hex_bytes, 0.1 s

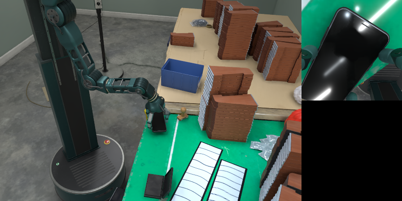R 35 902 984, 0 100 0, -100 0 -9, 92, tips 0 -61 152, 44 25 152, -44 26 152. Camera 1705, 1 61 79, 100 -2 0

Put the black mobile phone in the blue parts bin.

79E7C57428577EC7AB7998008008008007F3800800800800
